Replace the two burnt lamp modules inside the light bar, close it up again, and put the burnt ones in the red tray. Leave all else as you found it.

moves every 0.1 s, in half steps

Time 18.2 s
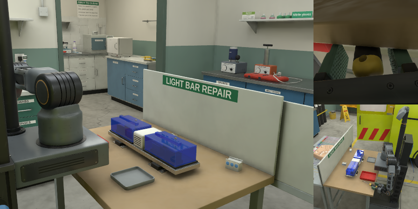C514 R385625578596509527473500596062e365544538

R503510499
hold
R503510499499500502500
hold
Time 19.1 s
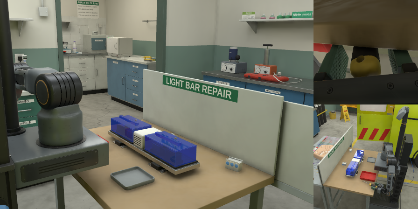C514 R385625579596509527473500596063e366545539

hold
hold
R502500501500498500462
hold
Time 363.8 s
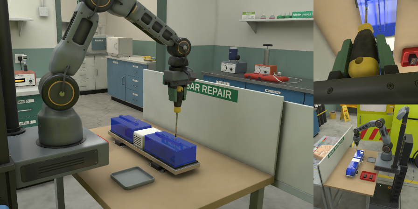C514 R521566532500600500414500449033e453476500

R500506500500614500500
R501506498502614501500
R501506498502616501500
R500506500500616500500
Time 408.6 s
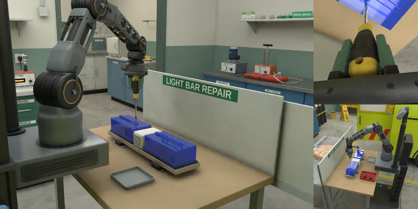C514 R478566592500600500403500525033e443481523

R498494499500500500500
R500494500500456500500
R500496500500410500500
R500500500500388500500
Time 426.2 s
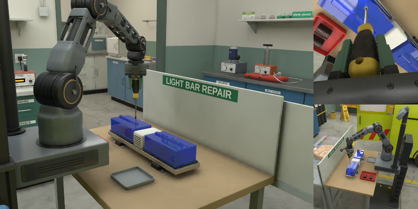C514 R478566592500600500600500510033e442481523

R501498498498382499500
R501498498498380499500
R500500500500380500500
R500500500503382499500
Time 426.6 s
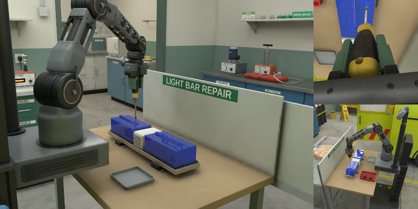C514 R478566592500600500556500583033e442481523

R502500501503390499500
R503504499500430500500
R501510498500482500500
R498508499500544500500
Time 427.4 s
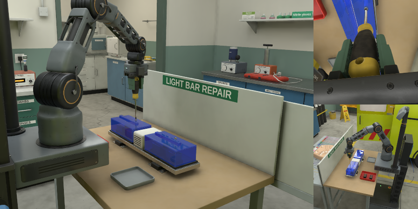C514 R478566592500600501587500550033e443481523

R498506499499622502500
R500506500499620502500
R500506500499620502500
R500506500499620502500
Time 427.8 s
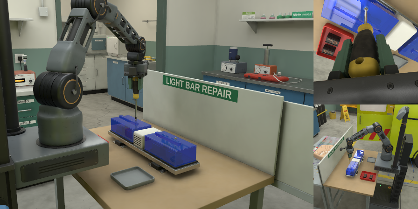C514 R478566592500600501594500466033e442481523

R500506500499620502500
R500506500499620502500
R500506500499620502500
R500506500499620502500
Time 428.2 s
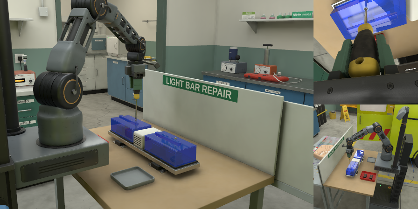C514 R478566592501600500535500406033e442481523

R500506500499622502500
R500506500499622502500
R500506500499620502500
R498506499501620503500
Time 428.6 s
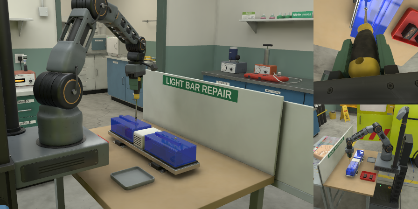C514 R478566592500600500450500413033e443481524

R499506497501620503500
R500506500499620502500
R500506500499622502500
R498506499499622502500
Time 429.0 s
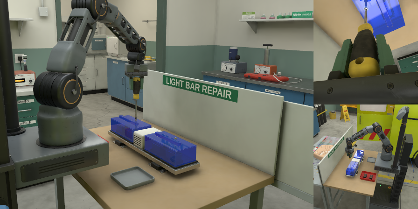C514 R478566592500600500402500483033e443481524

R499506497502612501500
R500506500499572502500
R500506500499530502500
hold
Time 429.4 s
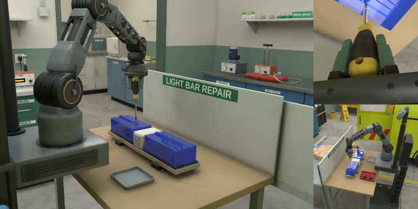C514 R478566592500600500403500525033e443481524

hold
R500500500500504500500
R500494500500498500500
R500494500500456500500
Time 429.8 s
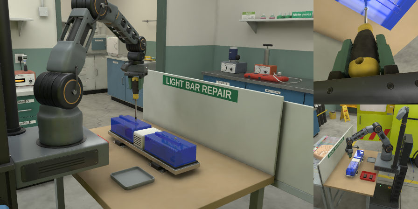C514 R478566592500600500402500521033e443481523

R500496500500410500500
R499500502500386500500
R499500502500382500500
R498498499500382500500
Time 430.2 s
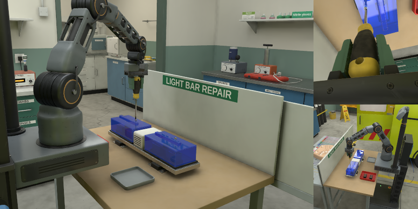C514 R478566592500600500418500443033e443481523

R498498499501382498500
R500500500501382498500
R500500500500380500500
R500500500500380500500
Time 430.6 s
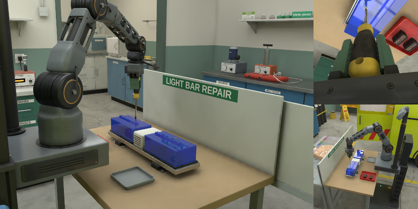C514 R478566592500600500491500400033e442481523

R500500500500382500500
R498498499500382500500
R498500499500380500500
R501500498500380500500
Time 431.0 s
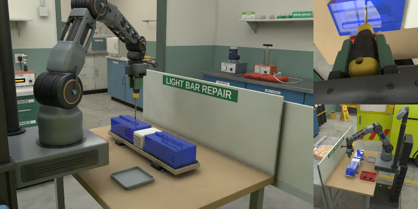C514 R478566592500600500571500430033e442481523

R501500498501382498500
R501500498501382498500
R500500500501380498500
R500500500498380499500
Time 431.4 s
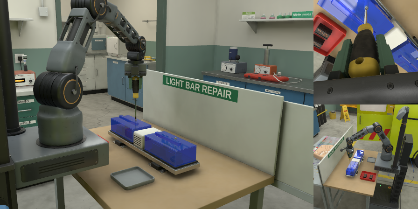C514 R478566592500600500600500510033e442481523

R501500498498382499500
R501500498501382498500
R501498498502382501500
R500498500500380500500
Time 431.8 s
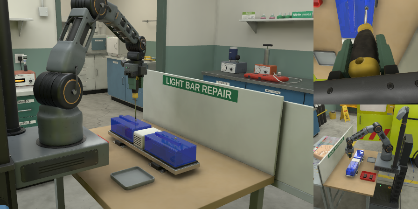C514 R478566592500600500565500576033e442481523

R502500501501388498500
R500506500501430498500
R500510500500482500500
R500508500499544502500
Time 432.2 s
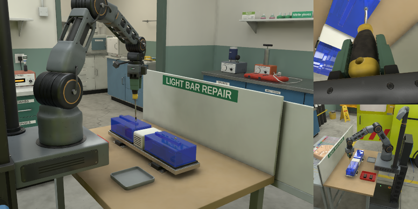C514 R478566592500600500523500597033e443481523

R500506500499592502500
R498506499499614502500
R498506499499620502500
R498506499499620502500
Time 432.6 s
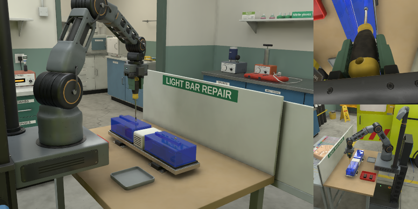C514 R478566592500600501587500550033e443481523

R498506499499620502500
R500506500499622502500
R500506500499622502500
R500506500499620502500
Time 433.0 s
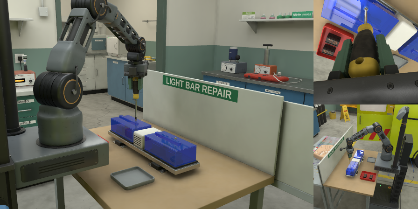C514 R478567592500600501594500465033e442481523

R498506499499620502500
R500506500499620502500
R500506500499620502500
R500506500499622502500
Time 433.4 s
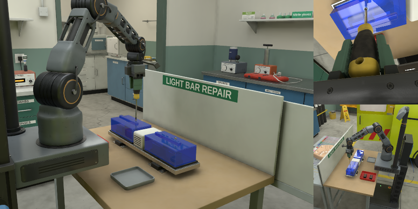C514 R478567592501600500545500411033e442481523

R500506500499618502500
R500506500499590502500
R500500500500488500500
hold
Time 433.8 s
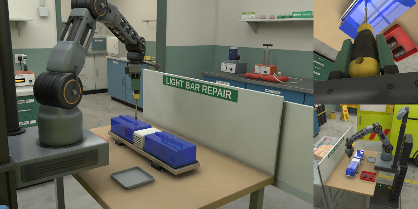C514 R478567592501600500509500400033e442481524

hold
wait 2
R500500500500504500500
R500498500500510500500
R500484500
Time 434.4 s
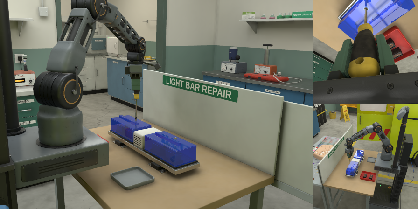C514 R478566592501600500506500400033e442481523

R500470500
R497472501502492501500
R493482503500480504500
R482482510496460510500
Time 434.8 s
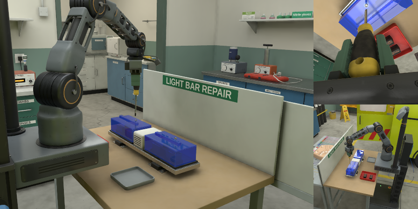C514 R477561593499600500512500401033e442480522

R468474518495440516500
R449468525489420522500
R435468530485406524500
R425478531479398522500
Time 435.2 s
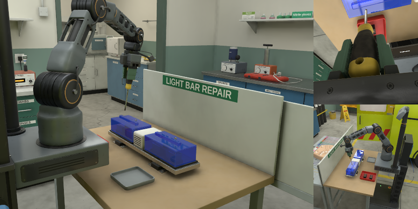C514 R469556597489599492555499417033e441484528

R419486528476396520500
R420494524472398515500
R420498519469398509500
R422504513468398502500
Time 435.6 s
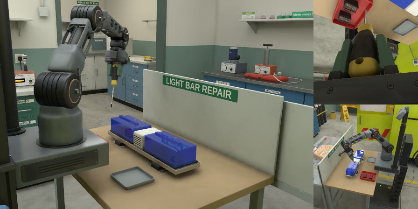C514 R451553603496592461599499487033e435493541

R421510506469398497500
R425516501470398491500
R428518496472398485500
R429522489475398480500
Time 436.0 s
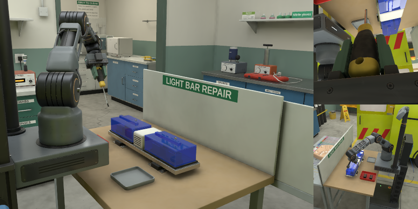C514 R434556604536580452581499559033e420496545

R430526488480398476500
R432530484485398472500
R433534483490400470500
R432540477494410468500
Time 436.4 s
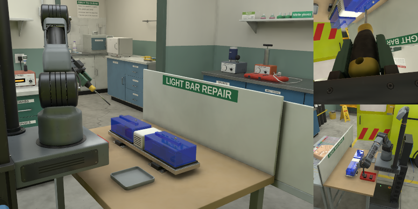C514 R419563601576564487517499599033e406491537

R430546469499422464500
R426558459505444461500
R424570451509466459500
R429582447510486457500
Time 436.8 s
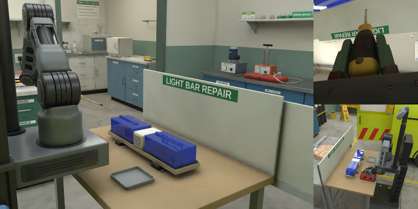C514 R404575593589539525473500596033e391493533

R435592446512496458500
R443602448512500465500
R451610454508500475500
R463612465505500484500
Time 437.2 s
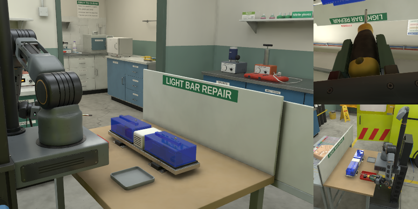C514 R392593583595515528471500596033e373517537

R473610474
R484598483499500497500
R492580490
R496556495
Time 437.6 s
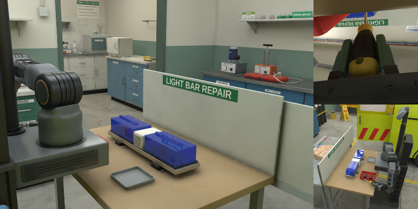C514 R386617578595508529471500596033e366537538

R499536497
R501526498
R500524500
R500516500
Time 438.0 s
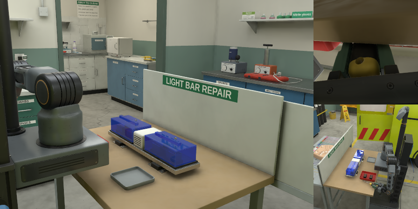C514 R386624578595509529471500596033e365543538

hold
hold
R500500500
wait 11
R500500500500500500530
hold
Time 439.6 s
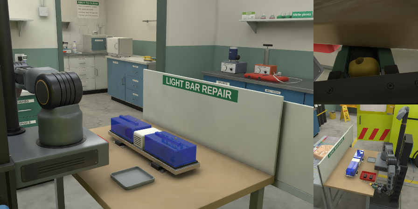C514 R386625578595509529471500596033e365544538

hold
hold
hold
hold
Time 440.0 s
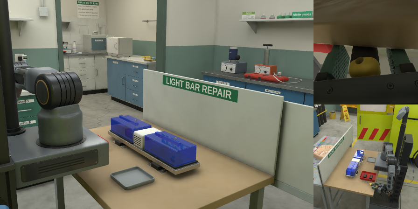C514 R386625578595509529471500596063e365544538

hold
hold
R500498500497500512500
R500498500493500526500
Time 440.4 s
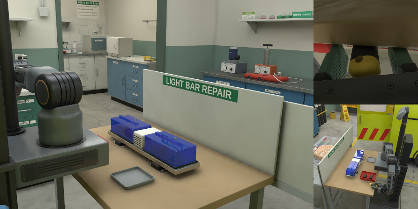C514 R386625578595515529471500596063e365542538

R498498499485500547500
R497500498479500565500
R497502498477500580500
R498506499474500585500
